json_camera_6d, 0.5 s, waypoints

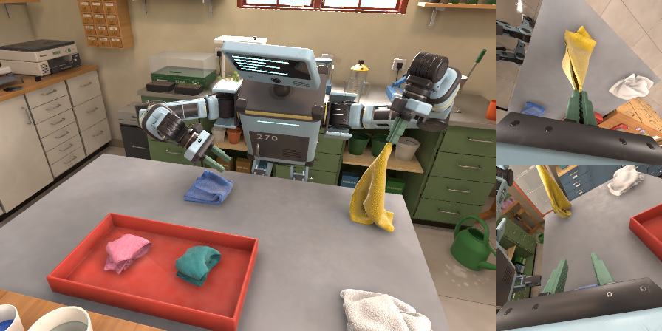R -81 -6 1012, 81 57 12, -33 62 -72, 44. L 422 -78 891, -29 89 36, 17 42 -89, 3. Base. Camera 1476, 2 -86 -50
{"right": {"position": [-0.081, -0.006, 1.012], "rotation": [0.487, -0.541, -0.686, -0.326, 0.616, -0.717], "gripper": 0.044}, "left": {"position": [0.422, -0.078, 0.891], "rotation": [0.941, 0.197, 0.277, 0.174, 0.419, -0.891], "gripper": 0.003}, "base": [0.000, 0.000, 0.000]}

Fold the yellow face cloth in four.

{"right": {"position": [-0.073, -0.001, 1.004], "rotation": [0.430, -0.663, -0.613, -0.263, 0.557, -0.788], "gripper": 0.044}, "left": {"position": [0.374, -0.123, 0.845], "rotation": [0.946, 0.131, 0.296, 0.226, 0.385, -0.895], "gripper": 0.001}, "base": [0.000, 0.000, 0.000]}
